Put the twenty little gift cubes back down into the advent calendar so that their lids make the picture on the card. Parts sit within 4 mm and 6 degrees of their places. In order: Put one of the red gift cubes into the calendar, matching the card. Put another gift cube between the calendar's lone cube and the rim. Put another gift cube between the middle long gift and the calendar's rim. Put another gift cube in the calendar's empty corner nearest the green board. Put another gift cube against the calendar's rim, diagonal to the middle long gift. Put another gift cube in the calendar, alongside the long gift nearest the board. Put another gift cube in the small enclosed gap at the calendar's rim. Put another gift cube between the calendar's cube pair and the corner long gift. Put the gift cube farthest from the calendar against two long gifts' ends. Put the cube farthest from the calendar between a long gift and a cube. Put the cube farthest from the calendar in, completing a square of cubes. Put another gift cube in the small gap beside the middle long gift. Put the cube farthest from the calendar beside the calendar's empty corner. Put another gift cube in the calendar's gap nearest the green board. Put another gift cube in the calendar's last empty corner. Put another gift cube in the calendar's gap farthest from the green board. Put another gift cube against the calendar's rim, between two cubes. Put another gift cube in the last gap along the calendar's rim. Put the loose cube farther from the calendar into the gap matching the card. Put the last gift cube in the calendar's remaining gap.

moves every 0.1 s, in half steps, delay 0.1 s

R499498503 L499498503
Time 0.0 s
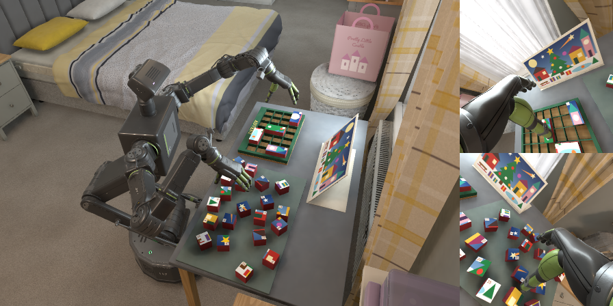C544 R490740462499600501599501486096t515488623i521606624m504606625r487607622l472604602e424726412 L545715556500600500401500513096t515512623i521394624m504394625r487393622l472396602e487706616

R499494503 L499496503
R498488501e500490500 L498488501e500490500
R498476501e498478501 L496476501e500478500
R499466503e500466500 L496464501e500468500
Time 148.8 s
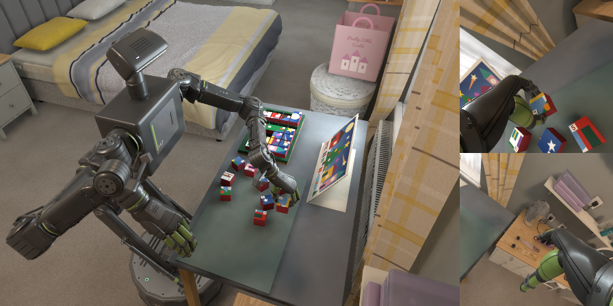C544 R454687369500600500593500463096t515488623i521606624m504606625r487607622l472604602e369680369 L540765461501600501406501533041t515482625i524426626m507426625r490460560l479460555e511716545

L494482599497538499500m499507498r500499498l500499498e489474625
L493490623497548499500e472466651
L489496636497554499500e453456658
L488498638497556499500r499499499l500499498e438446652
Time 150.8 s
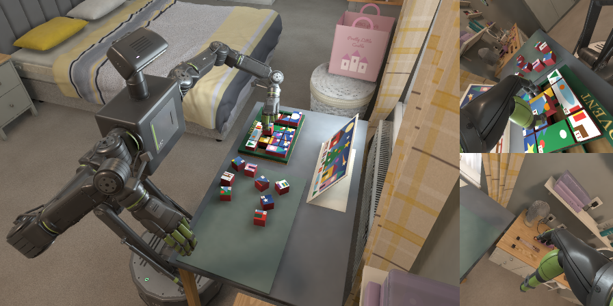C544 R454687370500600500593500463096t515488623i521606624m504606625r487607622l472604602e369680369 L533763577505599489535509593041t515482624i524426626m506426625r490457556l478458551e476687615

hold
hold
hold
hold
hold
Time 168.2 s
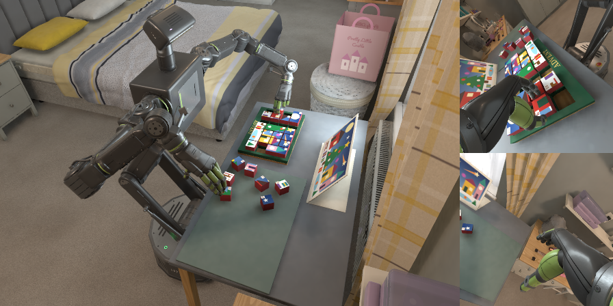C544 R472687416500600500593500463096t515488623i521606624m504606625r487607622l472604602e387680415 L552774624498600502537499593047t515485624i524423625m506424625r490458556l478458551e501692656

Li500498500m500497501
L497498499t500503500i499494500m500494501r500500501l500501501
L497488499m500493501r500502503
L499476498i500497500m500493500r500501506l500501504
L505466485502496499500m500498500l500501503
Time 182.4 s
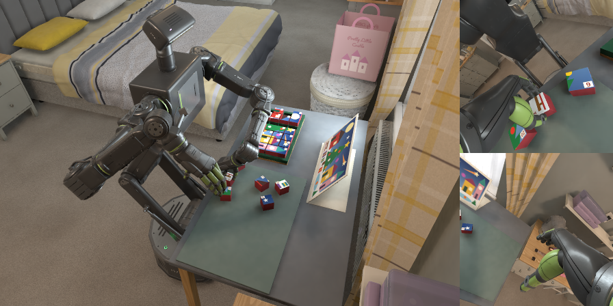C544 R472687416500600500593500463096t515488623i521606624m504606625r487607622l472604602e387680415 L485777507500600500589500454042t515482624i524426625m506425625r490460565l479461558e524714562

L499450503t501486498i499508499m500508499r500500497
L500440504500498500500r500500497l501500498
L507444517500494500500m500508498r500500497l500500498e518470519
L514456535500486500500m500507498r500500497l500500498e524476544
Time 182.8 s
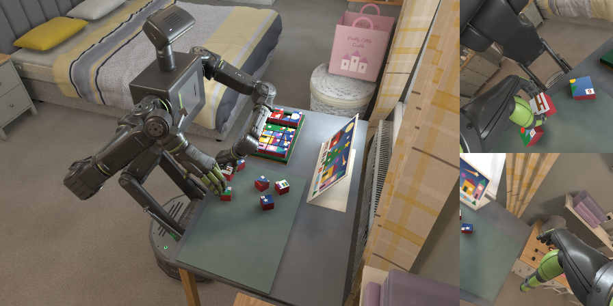C544 R472687416500600500593500463096t515488623i521606624m504606625r487607622l472604602e387680415 L485767507500600500589500455041t515482624i523426625m506426626r490460561l479461555e526710563

L528472566499476503500e529486585
L541484593499466503500t501485497r500499497l500499498e529490622
L551490611499458503500
L552496621500454504500
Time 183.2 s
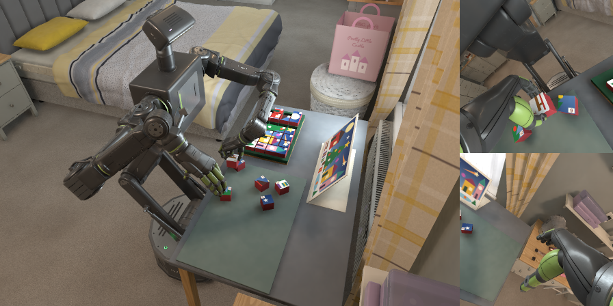C544 R472687416500600500593500463096t515488623i521606624m504606625r487607622l472604602e387680415 L492761523499600499597500474041t516482624i523426625m506426625r490460558l479460553e532706580

L554500625500452506500r500499499l500499499
L554498625501452504500e463476667
L555498627501452504500e448466656
L556498624501452504500r499499499l500499499e434466642
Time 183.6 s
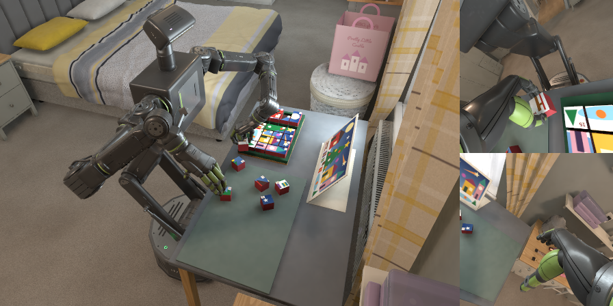C544 R472687416500600500593500463096t515488623i521606624m504606625r487607622l472604602e387680416 L504761549497600498599504510041t516482624i523426625m506426625r490459557l478459552e529703617

L558500623502452506500e425466625
L556500626502452506500e420460607
L557500628501452504500
L556500626501452504500
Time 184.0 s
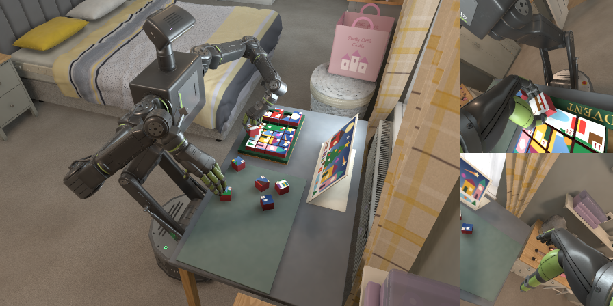C544 R472687416500600500593500463096t515488623i521606624m504606625r487607622l472604602e387680415 L517761576494600497589507545041t516482624i523426625m506426625r490458556l478458551e514695645

L556500626504452505500
L556500624504452505500
L556500624504452505500
L557500622504454505500
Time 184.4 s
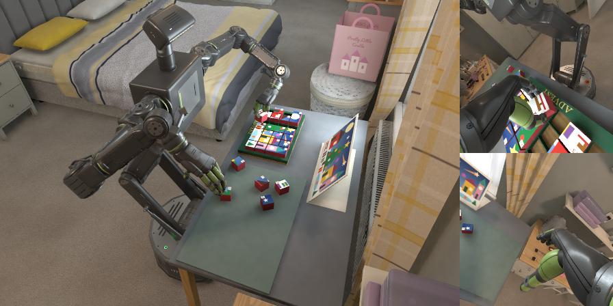C544 R472687416500600500593500463096t515488623i521606624m504606625r487607622l472604602e387680415 L529761603491600496567509574041t516482624i523426625m506426625r490458556l478458551e498689659

L552504610504458505500
L544508594503464503500
L532508569503474503500
L520506546503482501500
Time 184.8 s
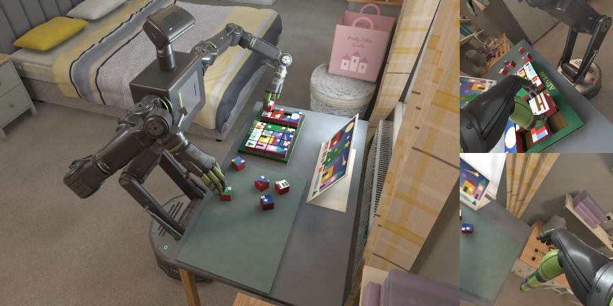C544 R472687416500600500593500463096t515488623i521606624m504606625r487607622l472604602e387680415 L539763625489599495542509590041t516482624i523426625m506426625r490458556l478458551e493686661

L508504520503492501500
hold
L499498498502500499500
hold
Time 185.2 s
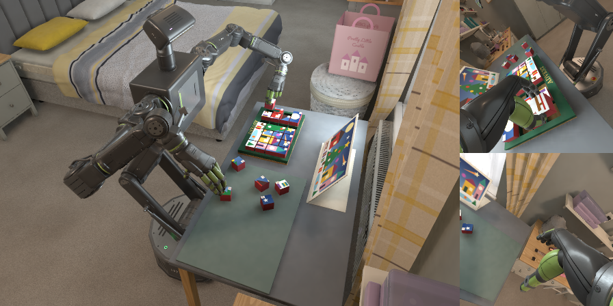C544 R472687416500600500593500463096t515488623i521606624m504606625r487607622l472604602e387680415 L541764629488599496537508592041t516482624i523426625m506426625r490458556l478458551e494687661

L499500498
L497512499
L495526498498500501500
L495530498
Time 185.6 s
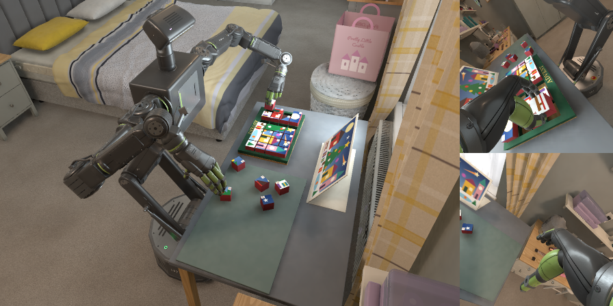C544 R472687416500600500593500463096t515488623i521606624m504606625r487607622l472604602e387680415 L541765629489599496537508593041t516482624i523426625m506426625r490458556l478458551e494687661

L497528499
L501520502
L503514503
L505510502
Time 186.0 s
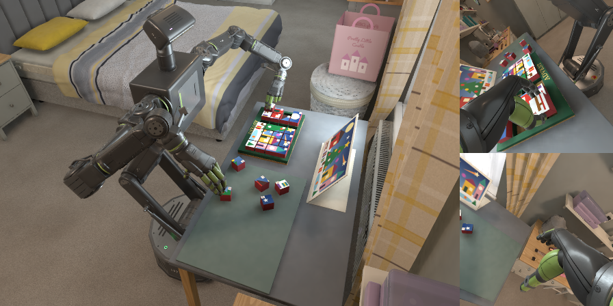C544 R472687416500600500593500463096t515488623i521606624m504606625r487607622l472604602e387680415 L541771629488599495537509592041t516482624i523426625m506426625r490458556l478458551e496689660

L505508502
L500506500503500492500
L492504497506500487500
L488502498507500484500
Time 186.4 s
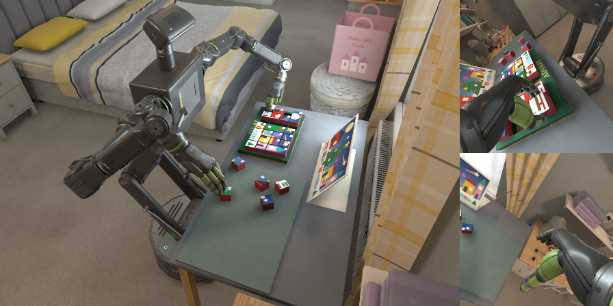C544 R472687416500600500593500463096t515488623i521606624m504606625r487607622l472604602e387680415 L541773629492600496537506593041t516482624i523426625m506426625r490458556l478458551e496690660

L490502497506500487500
L493500498503500492500
hold
hold
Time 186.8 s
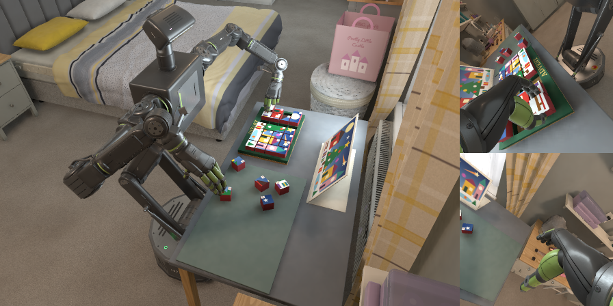C544 R472687416500600500593500463096t515488623i521606624m504606625r487607622l472604602e387680415 L540774629499600500538500593041t516482624i523426625m506426625r490458556l478458551e492687662

hold
hold
L499498498
L499498496
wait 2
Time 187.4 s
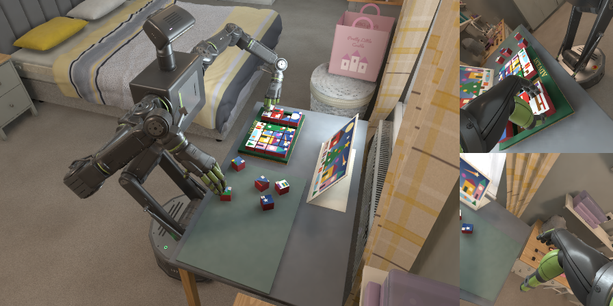C544 R472687416500600500593500463096t515488623i521606624m504606625r487607622l472604602e387680415 L540774629499600500538501593041t516482624i523426625m506426625r490458556l478458551e492686662

hold
Lt500493499i500504499m500504499
Lt500501500i500501500m500501500
Lt500502500i500498500m500498500
Lt500503500i500496500m500496500
hold
Lt500501500
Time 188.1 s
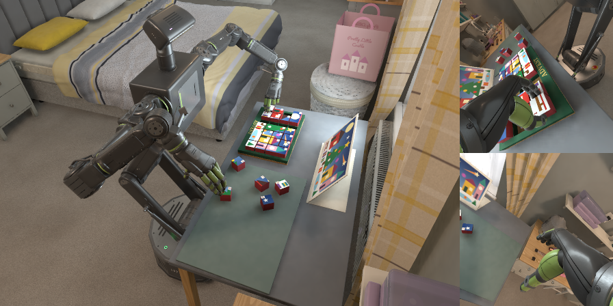C544 R472687416500600500593500463096t515488623i521606624m504606625r487607622l472604602e387680415 L540774629499600500538501593047t516485624i524423625m506423625r490458556l478458551e492686662

hold
Li500499500m500499500r500501502l500501502
L500492500t500503500i500496500m500496500r500501503l500501503
L500482500r500501507l501502505
L498472490500498500500l501501503
L496466474500494500500l501502503
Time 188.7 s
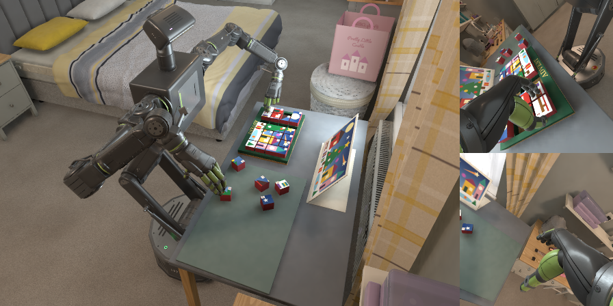C544 R472687416500600500593500463096t515488623i521606624m504606625r487607622l472604602e387680415 L540772629499600500538501593054t516488624i524419625m507419625r490459560l478459554e491686662

L495470448500488500500r500501503l501501503
L492480419500482500500r500500502
L490488394500476500500r500500502
L487494376500472500500l500500501
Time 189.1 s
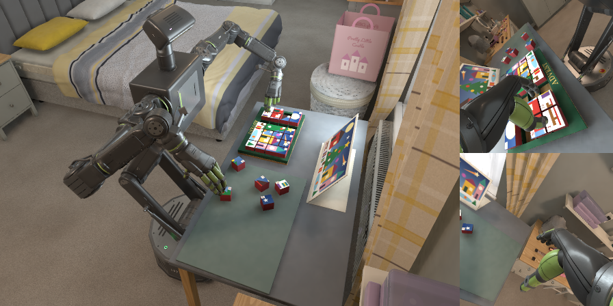C544 R472687416500600500593500463096t515488623i521606624m504606625r487607622l472604602e387680415 L539767618499600500530500595055t516488624i524418625m507418625r490460565l479461558e489684663

L485498370500472500500l500500501
L484498367500472500500
L484496368499470498500
L484498368499470498500e549524472
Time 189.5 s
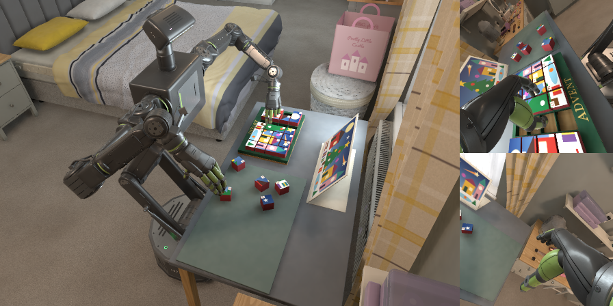C544 R472687416500600500593500463096t515488623i521606624m504606625r487607622l472604602e387680415 L536766591499600501510499600055t515488624i524418625m506418625r490460566l479461559e493687661

L484498368500470500500e563528458
L483496371500470500500e568530449
L480498373500470500500e570540438
L481498372499470498500
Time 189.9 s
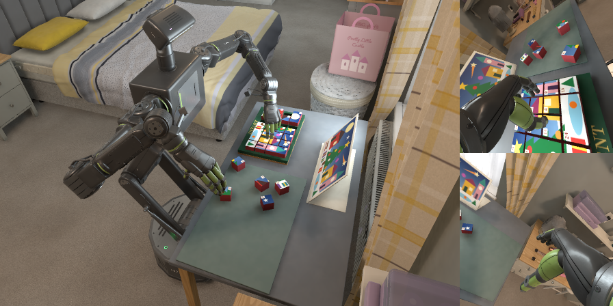C544 R472687416500600500593500463096t515488623i521606624m504606625r487607622l472604602e387680415 L532766563500600501488499599055t516488624i524418625m506418625r490460566l479461559e506693653

L481500370499470498500
L481500370499468498500
L479500371500468500500
L480502373500468500500
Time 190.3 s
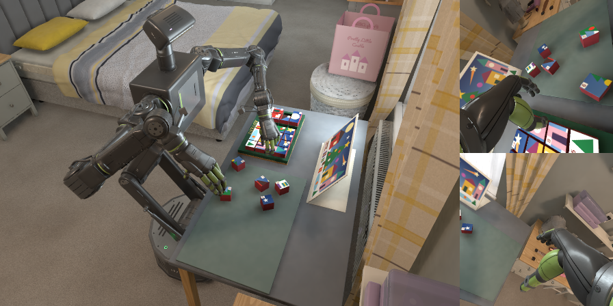C544 R472687416500600500593500463096t515488623i521606624m504606625r487607622l472604602e387680415 L528766534500600501467499594055t516488624i524418625m506418625r490460566l479461559e521706633

L480504379499470498500
L479510392499474498500
L482514412499480498500e504534395
L487514441499486498500
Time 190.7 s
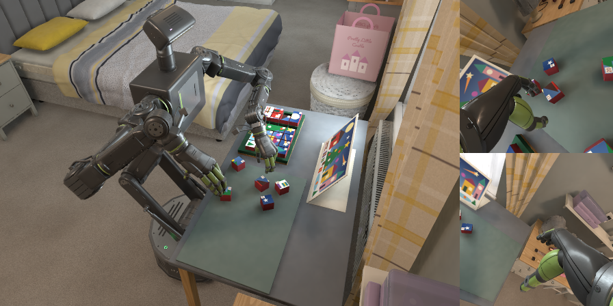C544 R472687416500600500593500463096t515488623i521606624m504606625r487607622l472604602e387680415 L524767508500600501448499585055t516488624i524418625m506418625r490460566l479461559e526719605

L493510466499490498500
hold
hold
hold
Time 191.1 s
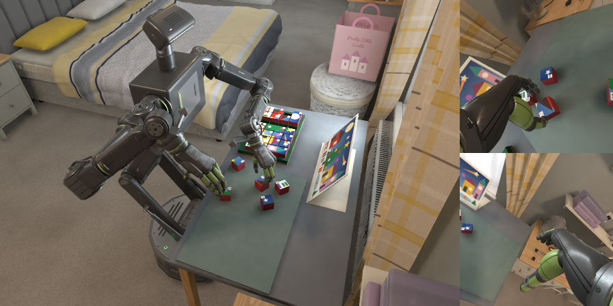C544 R472687416500600500593500463096t515488623i521606624m504606625r487607622l472604602e387680415 L522770499501600501441500581055t516488624i524418625m506418625r490460566l479461559e526722594

hold
L498498501
hold
L499510503
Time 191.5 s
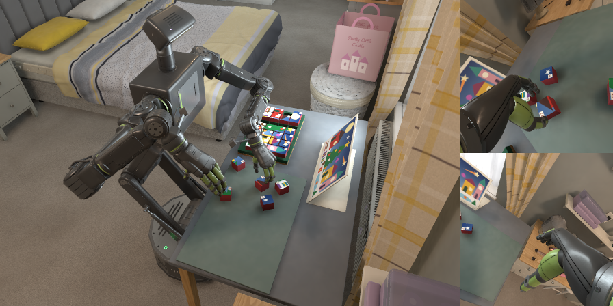C544 R472687416500600500593500463096t515488623i521606624m504606625r487607622l472604602e387680415 L522770499501600501441500581055t516488624i524418625m506418625r490460566l479461559e526722594

L501522502
L501530502
L499530503t499495500i500505500m500505500
L497524503
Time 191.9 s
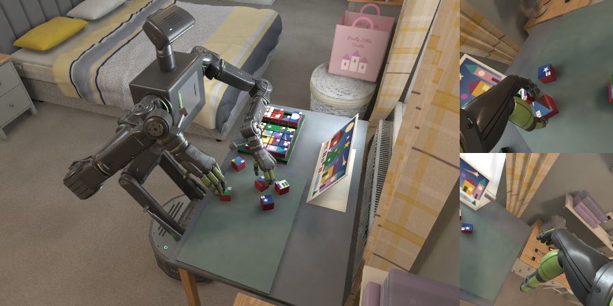C544 R472687416500600500593500463096t515488623i521606624m504606625r487607622l472604602e387680415 L522775499501600501441500581055t515488624i524418625m506418625r490460566l479461559e525724594

L499514503t500495500i500505500m500505500
Lt500496500i500505500m500505500
Lt500496500i500505500m500505500
Lt500501500i500502500m500501500
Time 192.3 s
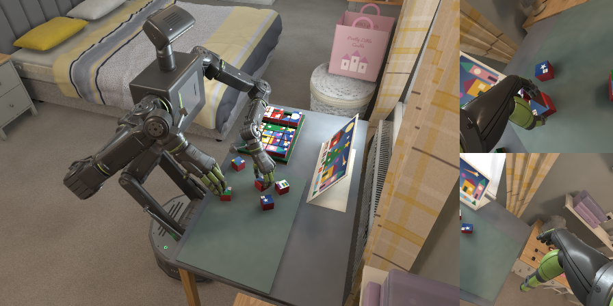C544 R472687416500600500593500463096t515488623i521606624m504606625r487607622l472604602e387680415 L522778499501600501442500581043t515483624i524425625m506425626r490460566l479461559e523726594

Lt501495499m500502499
Lt501489498i499504499m500504498r500500497l500499498
Lt501484498i499506499m500506498l501500497
Lt501486498r500500497l501499497
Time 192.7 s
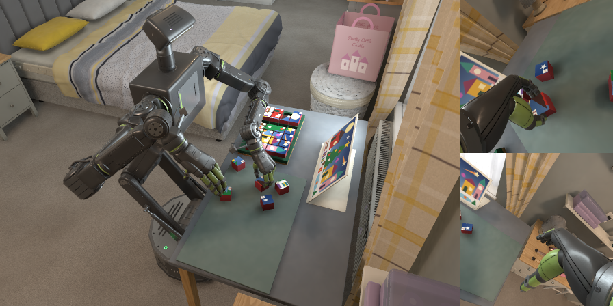C544 R472687416500600500593500463096t515488623i521606624m504606625r487607622l472604602e387680415 L522778499501600501442500581042t515482624i524426625m507426625r490460564l478461558e523726594

L500498504t501486498i500508499m499508499r500500497l501499498
Ll501500498
Lm500508498r500500497l500500498
hold
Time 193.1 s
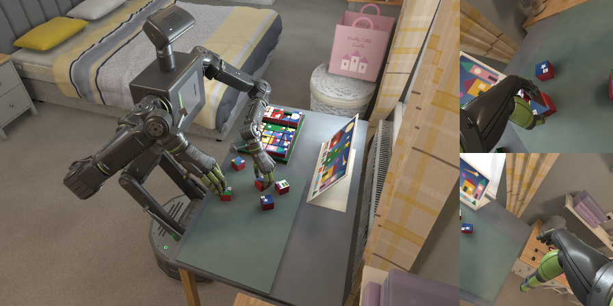C544 R472687416500600500593500463096t515488623i521606624m504606625r487607622l472604602e387680415 L522778499501600501442500581041t515482624i524426625m506426626r490460560l479460555e523726595

Lr500499497l500500498
L499490503
L499476503r500499498l500499498
L499458503
L499444503e517472493
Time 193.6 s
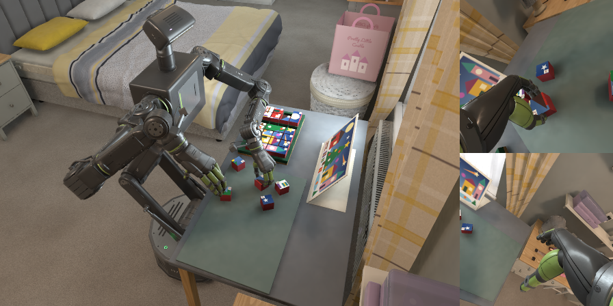C544 R472687416500600500593500463096t515488623i521606624m504606625r487607622l472604602e387680415 L522776499501600501441500581041t515482624i524426625m507426625r490459558l478460552e524725595

L501440508500502500500m499507498r500499499l500499499
L507450523500506500500
L515462548500510500500
L524474577498518501500
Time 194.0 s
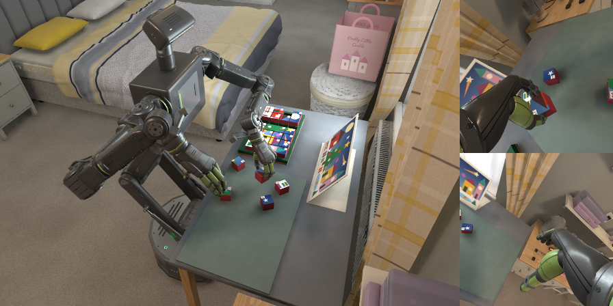C544 R472687416500600500593500463096t515488623i521606624m504606625r487607622l472604602e387680415 L522765501501600500443500582041t515482624i524426625m506426625r490458556l478458551e527719596

L531484600497524499500
L535494615497526499500e479448631
L538498623497528499500
L539498625497530499500
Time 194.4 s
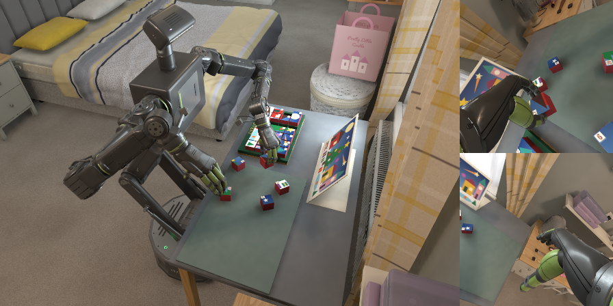C544 R472687416500600500593500463096t515488623i521606624m504606625r487607622l472604602e387680415 L529761521502600499457502590041t515482624i524426625m506426625r490458556l478458551e525711620

L539498625497530499500
L540498624497530499500
L540498624497528497500
L540498622497528497500
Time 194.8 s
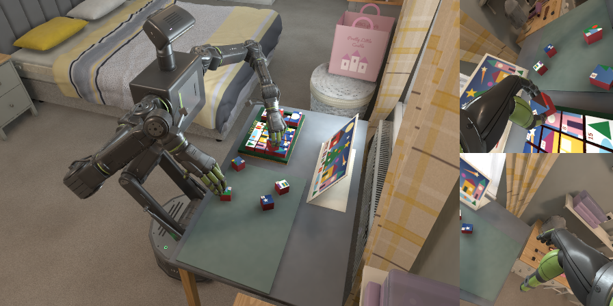C544 R472687416500600500593500463096t515488623i521606624m504606625r487607622l472604602e387680416 L538761547502600497478504597041t515482624i524426625m506426625r490458556l478458551e514698644

L539500620497530497500
L540500622497530499500
L540498622499530498500
L539498620499532496500
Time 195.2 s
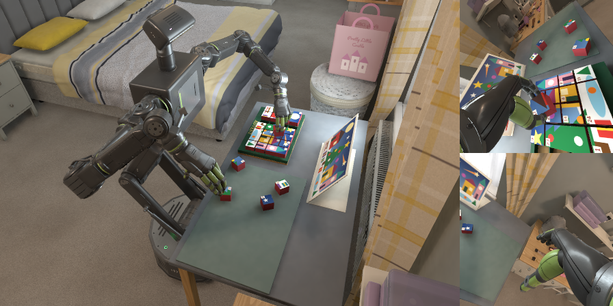C544 R472687416500600500593500463096t515488623i521606624m504606625r487607622l472604602e387680415 L547761573503600494498506600041t515482624i524426625m506426625r490458556l478458551e503692655

L540500624498532494500t500485497r500499499
L538502623499530496500
L538502616499530496500
L535506604499526496500e518508486
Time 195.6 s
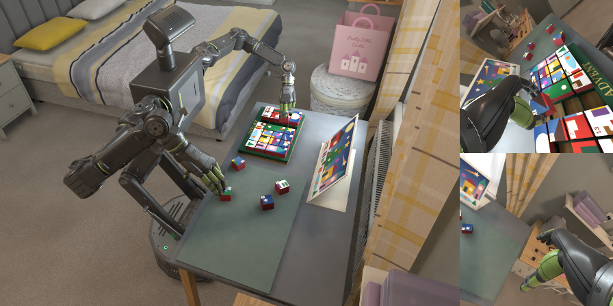C544 R472687416500600500593500463096t515488623i521606624m504606625r487607622l472604602e387680415 L556761600505600492520507598041t515482624i524426625m506426625r490457556l478458551e499690658

L528510586499522498500e523508482
L519508559501516497500
L512508536502510499500
L504502516502506499500
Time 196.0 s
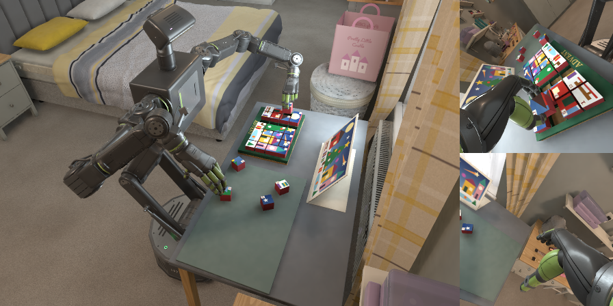C544 R472687416500600500593500463096t515488623i521606624m504606625r487607622l472604602e387680416 L562763619505599489535509593041t515482624i524426625m506426625r490457556l478458551e503692655

L499500503
hold
hold
hold
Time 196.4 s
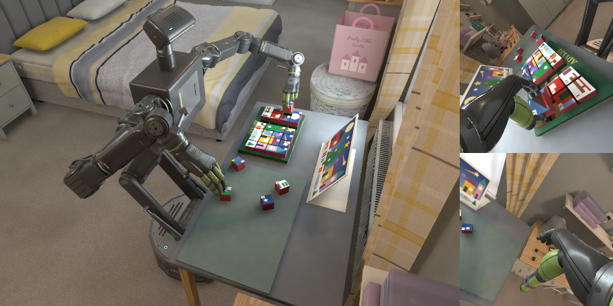C544 R472687416500600500593500463096t515488623i521606624m504606625r487607622l472604602e387680416 L563763621505599489538508592041t515482624i524426625m506426625r490457556l478458551e504693654

hold
L499498498
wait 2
L499512498500498500500
L500528496497496499500
L499532496
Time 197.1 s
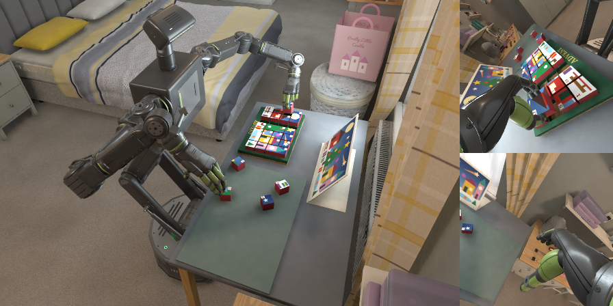C544 R472687416500600500593500463096t515488623i521606624m504606625r487607622l472604602e387680415 L563765620505599489537508593041t515482624i524426625m506426625r490457556l478458551e505693654

L497526499
L497520503
L498514505
L496510506502500499500
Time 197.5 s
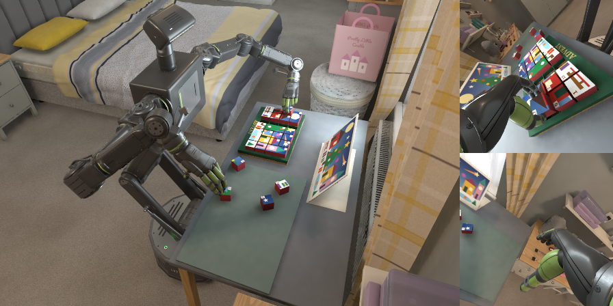C544 R472687416500600500593500463096t515488623i521606624m504606625r487607622l472604602e387680415 L563771620506599488536509593041t515482624i524426625m506426625r490457556l478458551e506696652

L495508504503500501500
L497506499508500503500
L502502493513500506500
L504500490516500507500
